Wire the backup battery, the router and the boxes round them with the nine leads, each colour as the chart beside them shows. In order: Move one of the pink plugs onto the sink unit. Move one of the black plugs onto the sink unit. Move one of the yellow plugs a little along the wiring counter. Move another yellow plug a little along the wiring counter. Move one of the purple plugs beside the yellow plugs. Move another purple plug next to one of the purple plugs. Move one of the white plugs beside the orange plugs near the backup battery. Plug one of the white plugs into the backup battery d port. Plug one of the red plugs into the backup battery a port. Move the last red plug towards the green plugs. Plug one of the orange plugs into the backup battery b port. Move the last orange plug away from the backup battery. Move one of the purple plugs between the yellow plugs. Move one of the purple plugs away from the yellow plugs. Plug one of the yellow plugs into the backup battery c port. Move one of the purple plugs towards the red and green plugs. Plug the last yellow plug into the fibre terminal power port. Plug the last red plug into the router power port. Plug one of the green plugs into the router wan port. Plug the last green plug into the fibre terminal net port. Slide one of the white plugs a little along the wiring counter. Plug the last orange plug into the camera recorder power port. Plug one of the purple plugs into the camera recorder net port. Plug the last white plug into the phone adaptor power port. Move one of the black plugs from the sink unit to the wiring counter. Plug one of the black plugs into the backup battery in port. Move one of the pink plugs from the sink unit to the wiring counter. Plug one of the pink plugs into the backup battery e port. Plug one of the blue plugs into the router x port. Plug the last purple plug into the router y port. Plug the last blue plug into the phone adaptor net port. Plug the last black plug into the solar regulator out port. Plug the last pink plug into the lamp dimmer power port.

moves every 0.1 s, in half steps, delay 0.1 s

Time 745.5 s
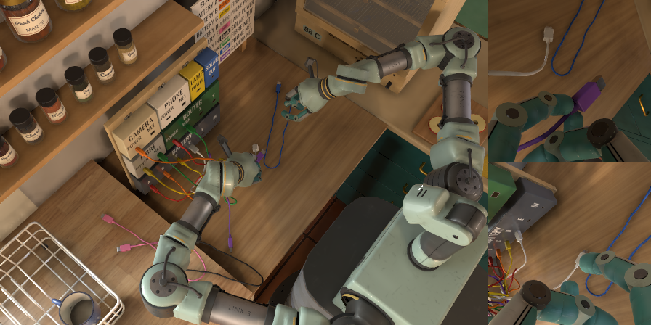C564 R534787437438577515574564481028t500529602i517509647m484509647e639735445 L511791397536574557540433562014t500472601i508500644m492499644e466742297

L465430532506458495500
L464436525505454496500
L464442520503452497500
L465446514500450497500
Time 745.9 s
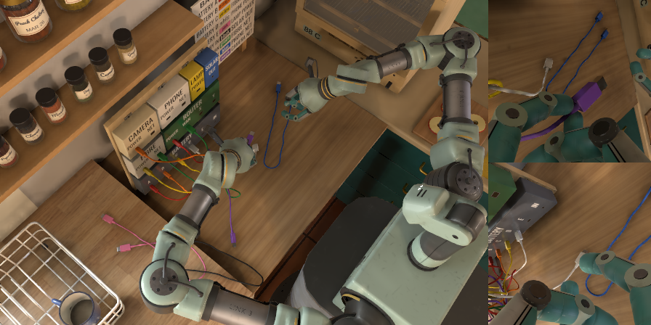C564 R534787437438577515574564481028t500529602i517509647m484509647e639735445 L504781402523572566523430568014t500472601i508500644m492499644e466736297

L463448512500448497500
L462452508500448497500
L459454503500448497500e512454508
L457456499499448498500e512454508
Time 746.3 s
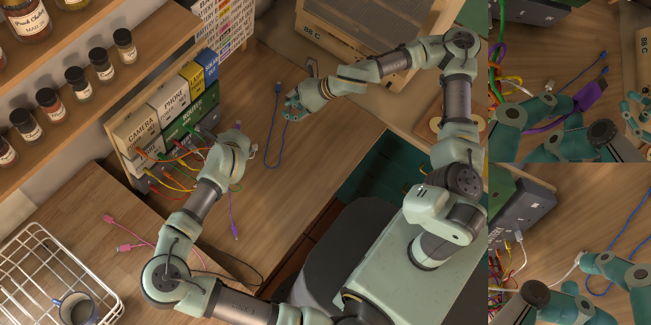C564 R534787437438577515574564481028t500529602i517509647m484509647e639735445 L498773404505572569502430572013t500472601i508500644m492500644e468729298

L458460493499448498500e513456510
L458464491497450497500
L457466486496450495500
L453470482495450494500
